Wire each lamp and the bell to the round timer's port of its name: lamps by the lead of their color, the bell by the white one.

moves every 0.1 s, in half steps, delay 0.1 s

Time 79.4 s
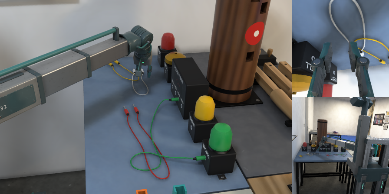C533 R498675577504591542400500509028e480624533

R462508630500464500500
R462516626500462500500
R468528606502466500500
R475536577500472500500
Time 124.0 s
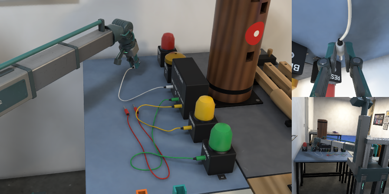C533 R489678596523591536416500554013e463626555

R522502494500544500500
R521502492500544500500
R523502492500544500500
R521502492500544500500
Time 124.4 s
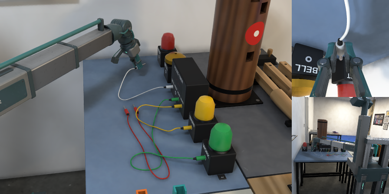C533 R493678595531591528434500575013e462626558

R522502494500544500500
R522502494500546500500
R522500494500546500500
R522502494500544500500
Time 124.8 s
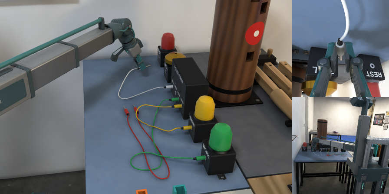C533 R497678594538591519456500590013e462626562

R528510495500542500500
R534522497500538500500
R538530500498530500500
R534532503498522500500
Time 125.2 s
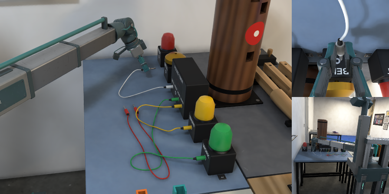C533 R502681593541591509478500598013e466629567

R522522502
hold
R504502500
hold
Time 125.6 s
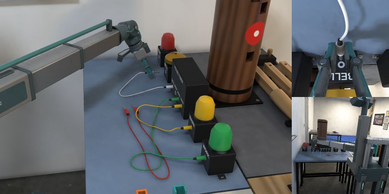C533 R505684594542591507483501599013e468631569

hold
R510500503
R522500504
R535500507
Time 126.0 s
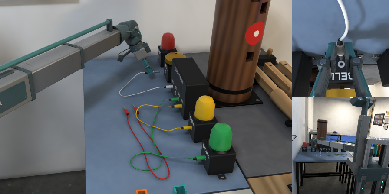C533 R506684594542591507483500599013e470631569

R541500506
R537498506
R531500505502500498500
R529500505
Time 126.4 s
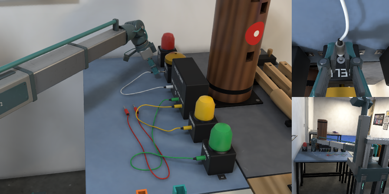C533 R513684595542591507483500599013e476631570

R533500505
R535500505
R539502506500500498500
R539502506
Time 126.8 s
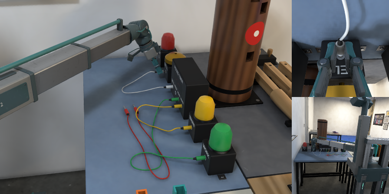C533 R517684596541591507484500599013e480631571

R541502508501500494500
R535502507
hold
R515502505502498496500
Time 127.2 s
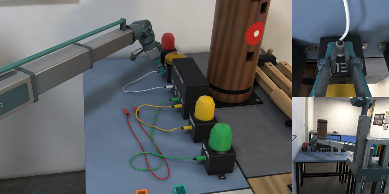C533 R519684596542591507484500599013e482632572

R508500503
R502500502500498498500
R498500500
hold
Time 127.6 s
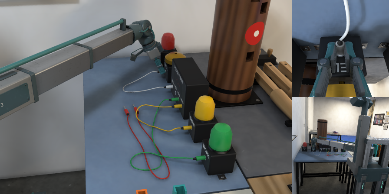C533 R519684596542591507483500599013e482632571

hold
R500500500500500500515
hold
hold
hold
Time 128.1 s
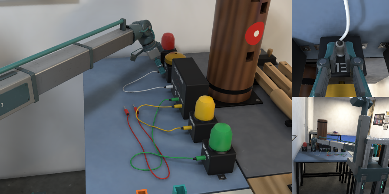C533 R519684596542591507483500599022e482631571

hold
hold
R498496498
R494482499
R484464498500496500500
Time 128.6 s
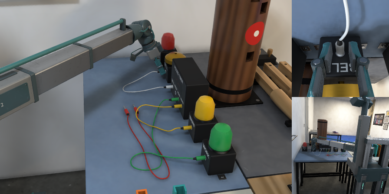C533 R519683596542591507483500599028e481631571

R465442491500484500500
R448428481500472500500
R448440465500462500500
R461466448500456500500
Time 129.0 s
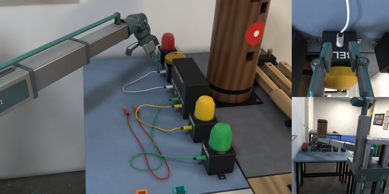C533 R512672593540591513470500595028e475621565

R476490436500454500500
R481500431500454500500
R481502431500454500500
R483506431500454500500
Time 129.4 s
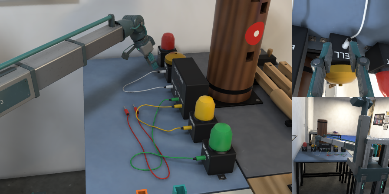C533 R508671582535591523445500583028e473620548

R485506429500452500500
R483506429500452500500
R483504429500452500500
R481504431500454500500
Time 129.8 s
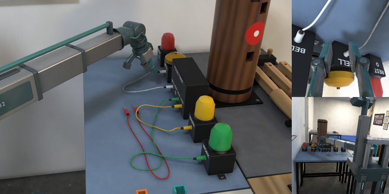C533 R505672570527591532423500564028e474621532

R483504429500454500500
R481506430500454500500
R483506429500452500500
R481506430500452500500
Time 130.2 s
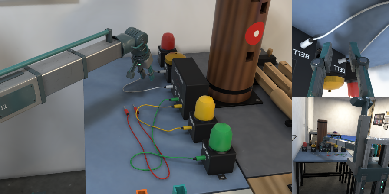C533 R502673557517590539409500541028e475622517

R483504429500452500500
R483504429500454500500
R483506429500454500500
R483506429498454500500
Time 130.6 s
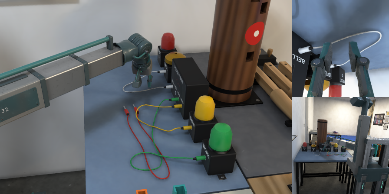C533 R499674545506590542401500513028e477623504

R481506430498452500500
R481506430498452500500
R481514428500454500500
R481522430500456500500
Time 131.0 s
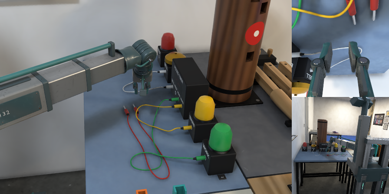C533 R496675533494591542401500485028e480624493

R484532443500464500500
R488536459500474500500
R494528478
hold
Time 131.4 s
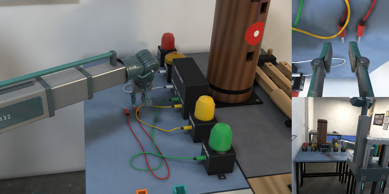C533 R493681524487590541405501468028e481628486

R500504498498498500500
hold
hold
R495500515
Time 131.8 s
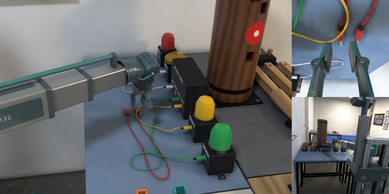C533 R493681524486591540406500467028e481629486

R491502527
R484506544
R483514548
R486528542
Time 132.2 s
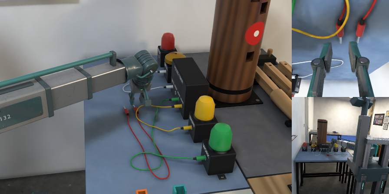C533 R491682530486591540406500467028e480630492

R491538529
R495544511
R500542496
R506534481
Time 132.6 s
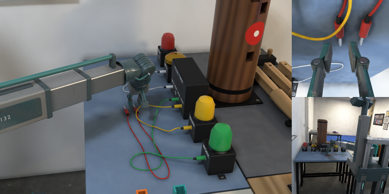C533 R490689533486591540406500467028e479636495

R510524475
R509514473
R508508477
hold
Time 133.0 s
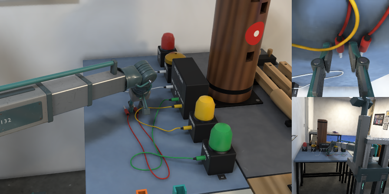C533 R491693529486591540406500467028e480638491

R503502494
hold
R500500500500500500472
R500500500
hold
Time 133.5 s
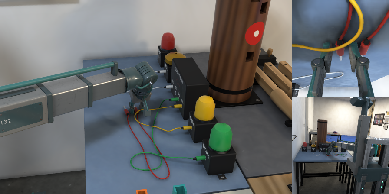C533 R492693528486591540406500467027e480639490

hold
hold
hold
hold
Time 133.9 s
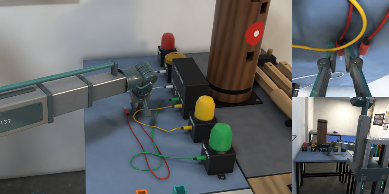C533 R492693528486591540406500467013e480639490

hold
R499486510500502500500
R496472524500506500500
R499460548500520500500
R500458564500532500500
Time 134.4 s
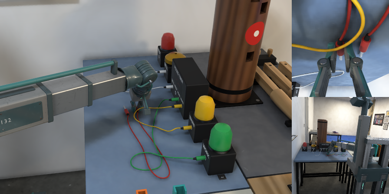C533 R491690531487591540405500469013e479635493

R506464562500542500500
R510474545500546500500
R514486525502546500500
R517492514502546500500
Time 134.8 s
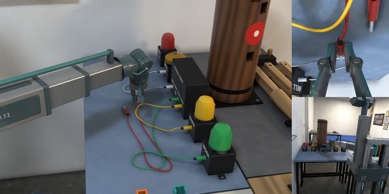C533 R493684540497591542400500493013e475631500

R517494508502546500500
R519494506500546500500
R517494506500546500500
R517496506500546500500
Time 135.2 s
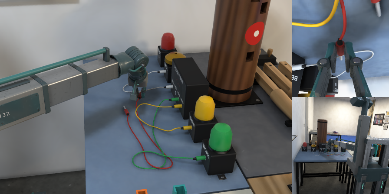C533 R496683542509591541402500521013e472630501

R517496506500548500500
R519496506500548500500
R519494506500548500500
R519496506500546500500
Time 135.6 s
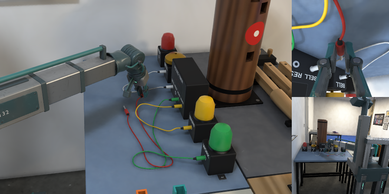C533 R499682543520591537412500547013e470630505

R517496506500546500500
R519496506500546500500
R517494506500546498500
R517494506500546498500
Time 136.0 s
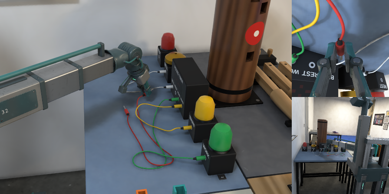C533 R502682544529591530428500570013e468629509

R517496506500546500500
R518496504500548500500
R518496504500548500500
R517496506500546500500
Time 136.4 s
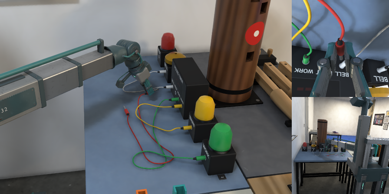C533 R505681545537591521451500587013e468628515

R521502508500544500500
R527508507500542500500
R533518505500534500500
R533522505500524500500
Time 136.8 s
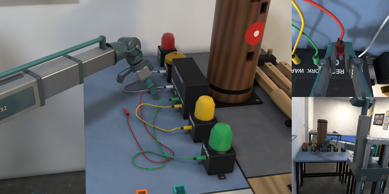C533 R509681546541591510475500597013e470629522

R524518504500514500500
hold
R504502500
hold
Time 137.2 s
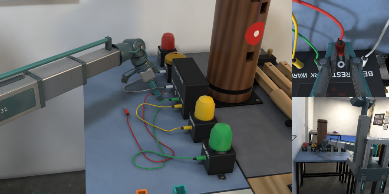C533 R513684547542591507484500599013e473631524

hold
R512500503
R522500504
R537500506
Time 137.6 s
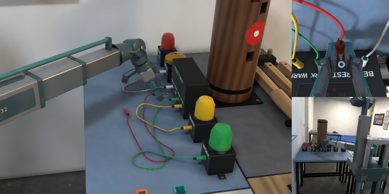C533 R514684547542590507484500599013e474631524

R541500506
R537498506
R531498505
R529500505
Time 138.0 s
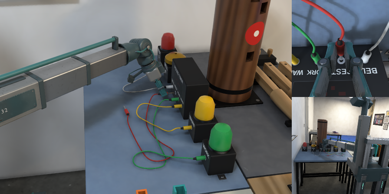C533 R520684548542591507484500599013e480631526

R533500505
R535502507500500498500
R537502506
R537502506502500496500
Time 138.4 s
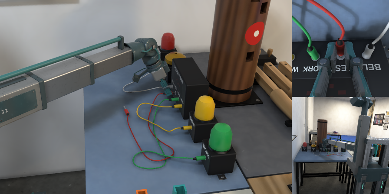C533 R525684549542591507484500599013e485631527

R537502506502500496500
R527502505
hold
R515502505
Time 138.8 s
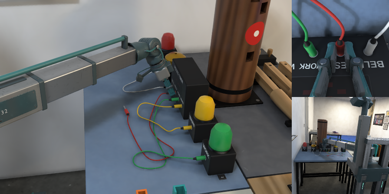C533 R527684549541591507484500599013e487632527

R508502503502500496500
R502500502500500498500
R498500500
hold
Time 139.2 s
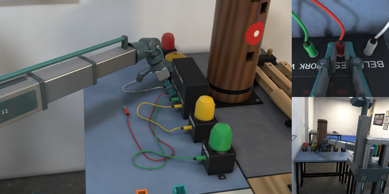C533 R527684549542591507484500599013e487631527

hold
R500500500500502500515
hold
hold
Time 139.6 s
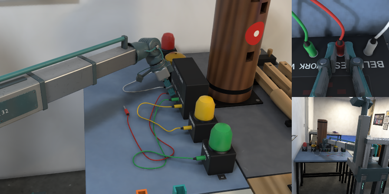C533 R527684549542591507484500599017e487631527

R498500500
hold
hold
R498498500
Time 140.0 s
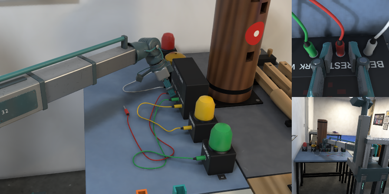C533 R527684549542591506484500599028e486631527

R494484499500498500500
R486464497500494500500
R465440491500484500500
R446426487500472500500
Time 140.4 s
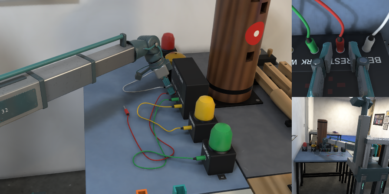C533 R525679549542591508481500598028e484627526

R444438477500462500500
R451462469500456500500
R462488461500454500500
R468498459500452500500
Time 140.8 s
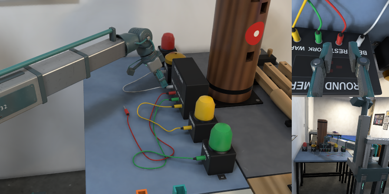C533 R516671544538591518458500591028e477620516

R470500459500452500500
R472500459500454500500
R470500459500454500500
R470500459500454500500
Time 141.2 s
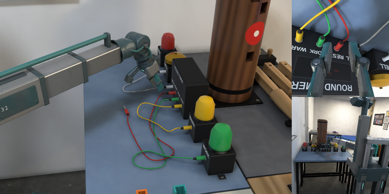C533 R511671537532591528434500575028e475620504

R470502457500454500500
R470502459500452500500
R470502457500452500500
R470500457500452500500
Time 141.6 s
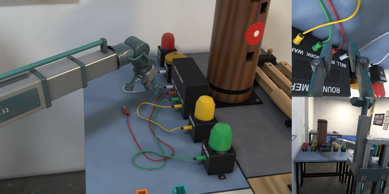C533 R505671529523591536415500553028e474620493

R470500457500454500500
R470500459500454500500
R468502459500454500500
R468502457500454502500
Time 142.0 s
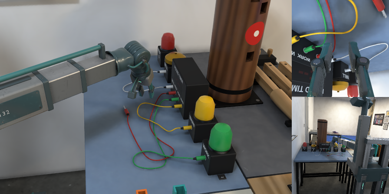C533 R500671522512590541404501528028e473620483

R468502457500454502500
R470500457500452500500
R470500457500452500500
R468502457500452500500
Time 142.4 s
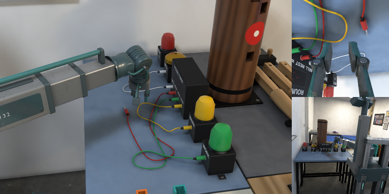C533 R495671514500590543400500500028e474620476

R468510457498454500500
R468520457500456500500
R472530463500464500500
R477534472500474500500
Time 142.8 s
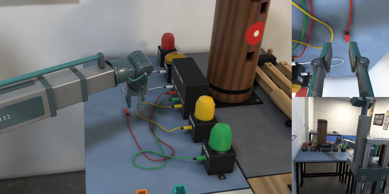C533 R489674507489590541404500474028e474623470

R486526483
hold
hold
hold
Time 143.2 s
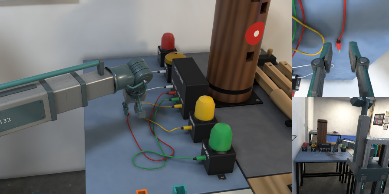C533 R487677505487591540405500468028e474625468

B500501500
B500509500
B500521500
B500529500
B500525500
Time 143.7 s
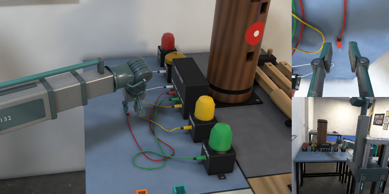C533 R487677510487590540405500468028e473625475

hold
hold
hold
hold
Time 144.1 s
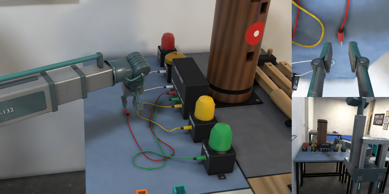C533 R486677515487591540405500468028e472625478

hold
hold
R497510508
R494522521
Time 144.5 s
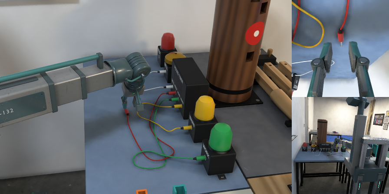C533 R486677515487591540405500468028e472626478

R488542537
R483558550
R484560546
R487554535
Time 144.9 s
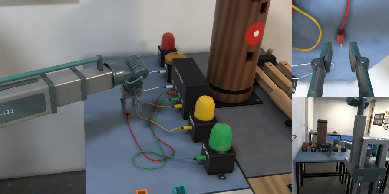C533 R483685521487591540405500468028e470633485

R494542519
R495532511
R498520504
hold
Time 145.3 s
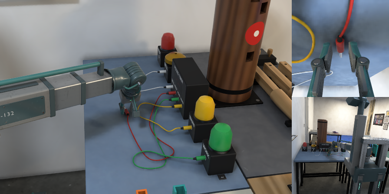C533 R482692525487591540405500468028e470638487

R500502500
R500500500500500500472
hold
hold
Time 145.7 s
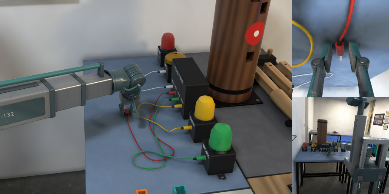C533 R482693525487591540405500468026e470638487

hold
hold
hold
hold
